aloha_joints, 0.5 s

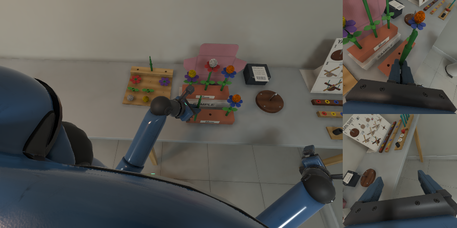R joints 30 -15 128 0 -58 -158, 453 -432 962, 71 -41 -57, -65 -70 -30, 94. L joints -9 -8 129 22 -78 154, 481 69 977, 58 -46 -67, -63 -78 -1, 8. Torso joints 695. Base. Camera 90 25 1604, 45 19 -87, 39 -92 0
[-0.155, -0.145, 2.257, 0.387, -1.361, 2.684, 0.09, 0.524, -0.261, 2.237, 0.000, -1.017, -2.762, 1.00, 0.695, 0.000, 0.000, 0.000]

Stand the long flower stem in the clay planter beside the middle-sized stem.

[-0.226, -0.113, 2.200, 0.353, -1.320, 2.722, 0.00, 0.525, -0.261, 2.237, 0.002, -1.017, -2.763, 1.00, 0.695, 0.000, 0.000, 0.000]
